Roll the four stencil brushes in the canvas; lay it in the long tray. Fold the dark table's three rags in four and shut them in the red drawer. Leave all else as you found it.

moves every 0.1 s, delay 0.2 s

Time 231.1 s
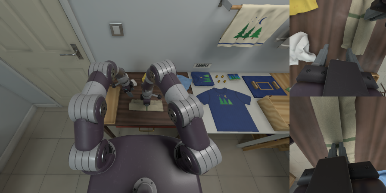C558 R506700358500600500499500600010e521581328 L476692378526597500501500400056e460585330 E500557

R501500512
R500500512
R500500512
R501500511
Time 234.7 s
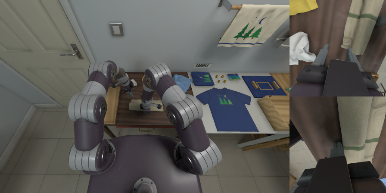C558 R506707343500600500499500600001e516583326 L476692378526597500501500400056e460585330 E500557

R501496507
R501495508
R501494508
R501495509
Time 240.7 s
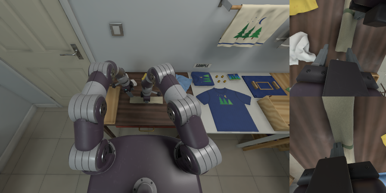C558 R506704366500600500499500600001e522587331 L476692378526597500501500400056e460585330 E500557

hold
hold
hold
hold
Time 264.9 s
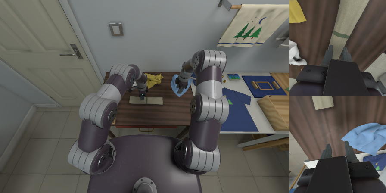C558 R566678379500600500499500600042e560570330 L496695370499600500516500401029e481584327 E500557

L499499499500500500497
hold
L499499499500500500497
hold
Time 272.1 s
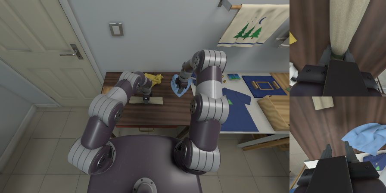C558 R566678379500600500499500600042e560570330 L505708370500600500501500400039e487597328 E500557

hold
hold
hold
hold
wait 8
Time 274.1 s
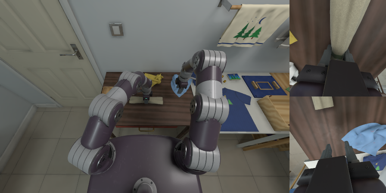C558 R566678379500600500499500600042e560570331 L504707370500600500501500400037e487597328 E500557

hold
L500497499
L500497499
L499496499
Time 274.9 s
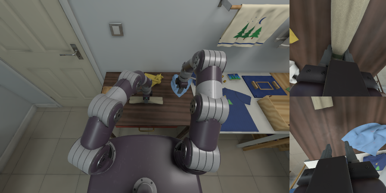C558 R566678379500600500499500600042e560570330 L504706370500600500501500400036e487595328 E500557

L499495499
L499495499
L499495499
L499494499
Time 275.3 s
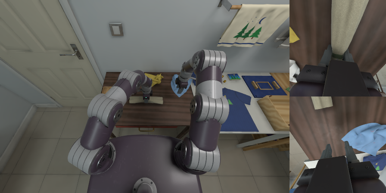C558 R566678379500600500499500600042e560570330 L504704370500600500501500400036e486594328 E500557

L500494499
L500494500
L499494500
L499494499
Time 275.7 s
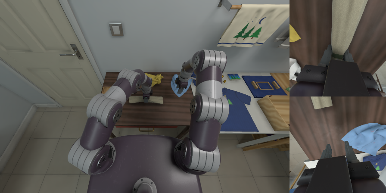C558 R566678379500600500499500600042e560570330 L504703370500600500501500400036e486593327 E500557

L499494499
hold
hold
hold
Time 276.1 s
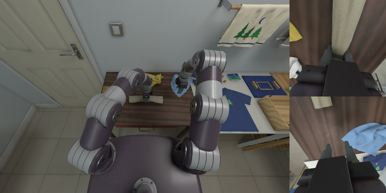C558 R566678379500600500499500600042e560570330 L504701370500600500501500400036e486591327 E500557

hold
hold
hold
hold
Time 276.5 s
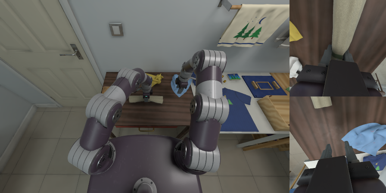C558 R566678379500600500499500600042e560570330 L504700370500600500501500400036e486591327 E500557

hold
hold
hold
hold
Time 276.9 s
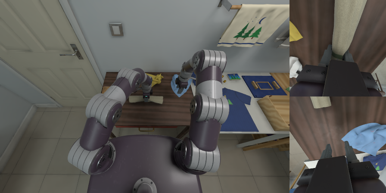C558 R566678379500600500499500600042e560570330 L504700370500600500501500400036e486591327 E500557

hold
hold
hold
hold
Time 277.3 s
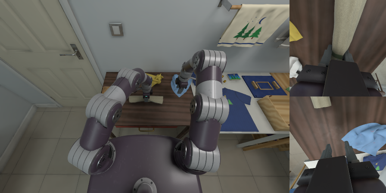C558 R566678379500600500499500600042e560570330 L504700370500600500501500400036e486591327 E500557

hold
hold
L496497499500499500500
L493495498500497500500
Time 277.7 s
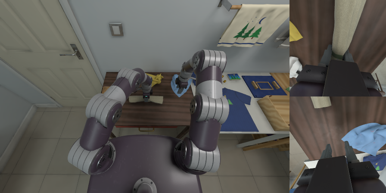C558 R566678379500600500499500600042e560570330 L504700370500600500501500400036e486591327 E500557

L488492498500494500500
L484490499500493500500
L481488499500492500500
L480488498500491500500
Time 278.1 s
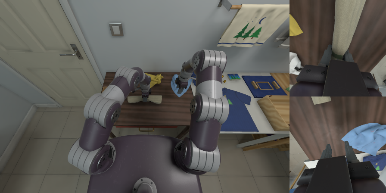C558 R566678379500600500499500600042e560570330 L501698370500600500507500400036e485589327 E500557

L479489498500489500500
L479491498500489500500
L478493498500488500500
L478494497499488500500
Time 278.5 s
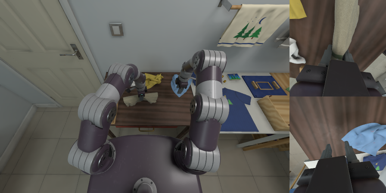C558 R566678379500600500499500600042e560570330 L493694370500600500521500402036e480584327 E500557

L478494498500487500500
L479494497500487501500
L479495497500487501500
L478495497500487500500
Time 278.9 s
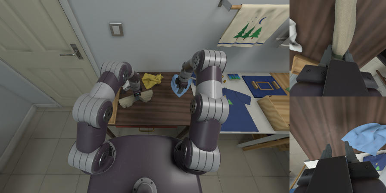C558 R566678379500600500499500600042e561570330 L484692369500600500538500407036e474580326 E500557

L478495498500487500500
L478495498499487500500
L479495498500487500500
L479496497500487500500
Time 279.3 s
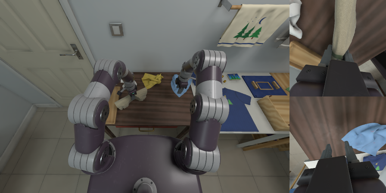C558 R566678379500600500499500600042e561570330 L476690368500600500555500416035e469577326 E500557

L478498497500487500500
L479498497500487500500
L479498497500487501500
L479498497500487501500
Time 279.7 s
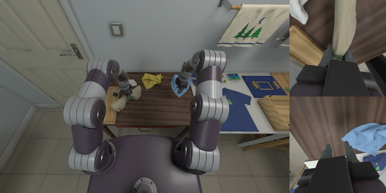C558 R566678379500600500499500600042e561570330 L467689367501600500570500428035e464576325 E500557

L479499497500487500500
L479499497500487500500
L479498497500487500500
L479498497500487500500
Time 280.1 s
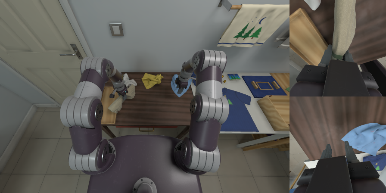C558 R566678379500600500499500600042e561570330 L458689366500600500582500443035e459575325 E500557

L479498497500487500500
L479499497500487500500
L479499497500487501500
L478499496500487501500
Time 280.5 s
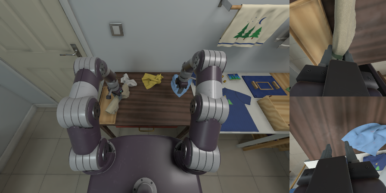C558 R566678379500600500499500600042e561570330 L450689365500600500591500460035e453574324 E500557

L477500496500488500500
L476502496500488500500
L474503496500487500500
L473504496500487500500
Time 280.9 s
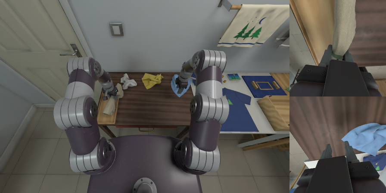C558 R566678379500600500499500600042e561570330 L440689363500600500597500477035e448574324 E500557

L474504496500488500500
L476504496500490501500
L482502497500492501500
L488501498500494500500
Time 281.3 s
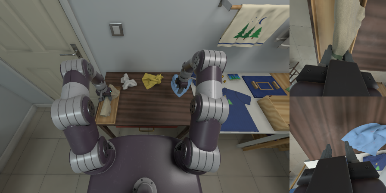C558 R566678379500600500499500600042e561570330 L430692362501600500600499495035e441576323 E500557

L494500499
L498499499
hold
hold
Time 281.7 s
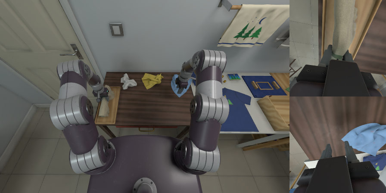C558 R566678379500600500499500600042e561570330 L425693361501600500600499502035e437578323 E500557

hold
L500499499
hold
L501499499
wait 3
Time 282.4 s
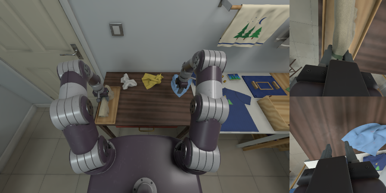C558 R566678379500600500499500600042e561570330 L425693361500600500600500502035e437578323 E500557

hold
hold
hold
hold
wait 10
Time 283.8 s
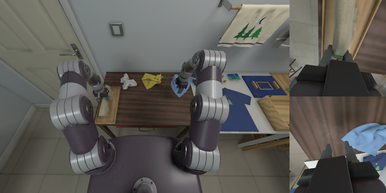C558 R566678379500600500499500600042e561570330 L425693361500600500600500502035e438578323 E500557

hold
hold
hold
hold
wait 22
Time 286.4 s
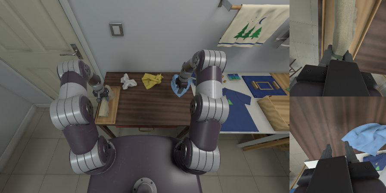C558 R566678379500600500499500600042e561570330 L425693361500600500600500502035e438577323 E500557

hold
hold
hold
hold
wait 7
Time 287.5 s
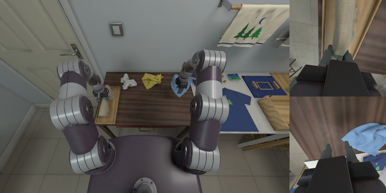C558 R566678379500600500499500600042e561570330 L425693361500600500600500502035e438577323 E500557

hold
hold
hold
hold
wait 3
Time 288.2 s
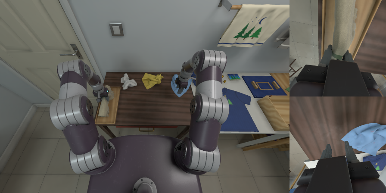C558 R566678379500600500499500600042e561570330 L425693361500600500600500502035e438578323 E500557

hold
hold
hold
hold
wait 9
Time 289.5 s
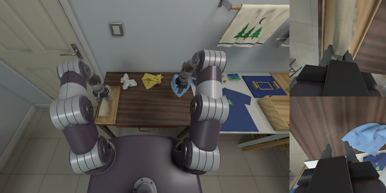C558 R566678379500600500499500600042e561570330 L425693361500600500600500502035e438578323 E500557

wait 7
L497500499
L494501499
L491501499
L490502499500500500497
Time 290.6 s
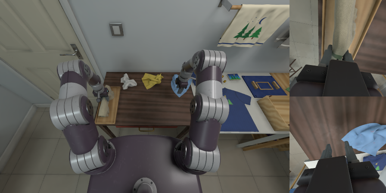C558 R566678379500600500499500600042e561570330 L425693361500600500600500502035e437578323 E500557

L491504499
L495506499
L499508499
L502508499
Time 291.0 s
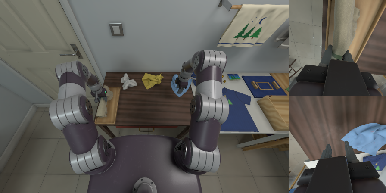C558 R566678379500600500499500600042e561570330 L421694361501600500600499502034e435579323 E500557

L505507499
L508506499
L511504499
L512503499
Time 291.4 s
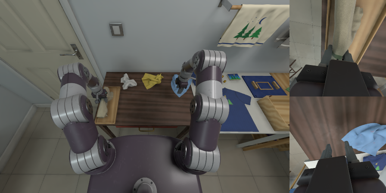C558 R566678379500600500499500600042e561570330 L422698361500600499600500502034e435582324 E500557

L511503499
L511503499
L511503499
L510503499
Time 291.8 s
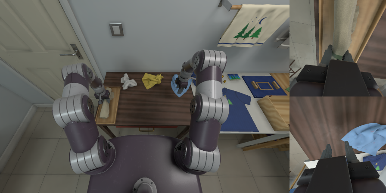C558 R566678379500600500499500600042e561570330 L426700361500600499600500502034e437583325 E500557

L510504498
L509504498
L508504499
L507503499
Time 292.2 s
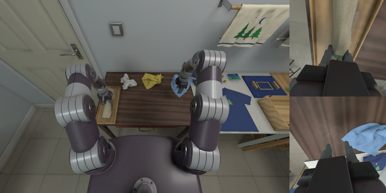C558 R566678379500600500499500600042e561570330 L430702361500600499600500502034e440584326 E500557

L506504499
L503504499
L502503499
L501503499
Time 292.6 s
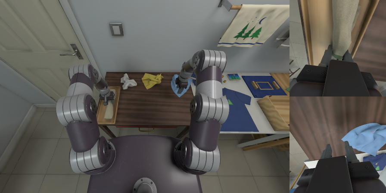C558 R566678379500600500499500600042e561570330 L433704361500600500600500502034e441586327 E500557

hold
hold
hold
hold
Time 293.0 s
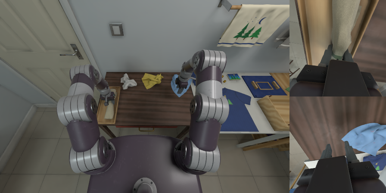C558 R566678379500600500499500600042e561570331 L434705361500600500600500502035e442587328 E500557

hold
hold
hold
hold
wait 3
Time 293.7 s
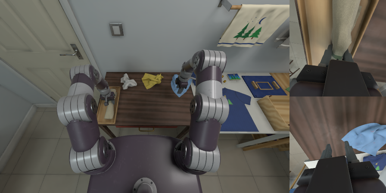C558 R566678379500600500499500600042e561570331 L434705361500600500600500502035e442587328 E500557

hold
hold
hold
hold
hold
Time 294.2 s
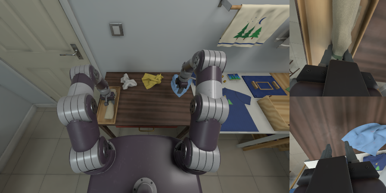C558 R566678379500600500499500600042e561570331 L434705361500600500600500502035e442587328 E500557

hold
hold
hold
hold
